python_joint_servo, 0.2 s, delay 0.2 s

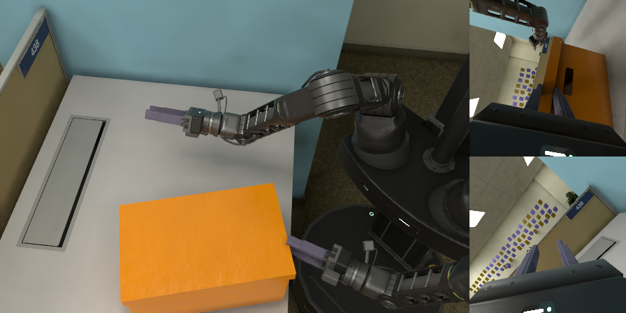R joints -26 57 -69 123 -153 66 58, 554 -566 275, 68 -73 8, -56 -59 -58, 44. L joints 11 50 5 127 107 66 -96, 480 -68 169, 40 -91 -2, -2 1 -100, 28. Torso joints 542. Camera 964 257 1264, -40 -46 -80, -78 63 3
right.servo_j([-0.450, 0.992, -1.196, 2.149, -2.674, 1.145, 1.015])
right.gripper.move(0.044)
left.servo_j([0.188, 0.879, 0.087, 2.211, 1.868, 1.154, -1.671])
left.gripper.move(0.028)
torso.move(0.542)

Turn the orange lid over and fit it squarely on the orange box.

left.servo_j([0.204, 0.966, 0.072, 2.156, 1.841, 1.192, -1.723])
left.gripper.move(0.000)
